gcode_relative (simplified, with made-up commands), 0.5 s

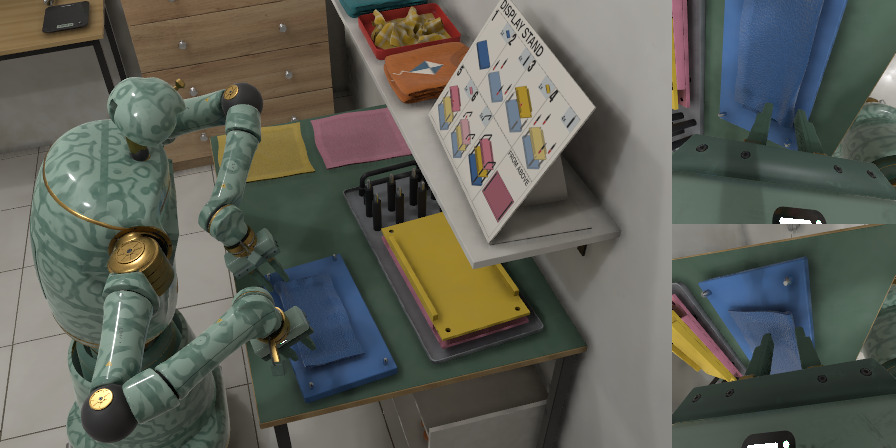R 420 -376 78, 37 21 -91, -91 -9 -39, 31. L 401 -174 79, 42 -12 -90, -90 -10 -41, 31. Base. Camera 364 -1288 1237, 12 73 -67, 97 -22 -7

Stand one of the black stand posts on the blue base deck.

T1 G91 G1 X9.1 Y0.3 Z42.6 A-0.9 B7.9 C-0.1 S35.4
T2 G91 G1 X8.8 Y1.2 Z42.7 A-1.0 B8.5 C-0.1 S35.5
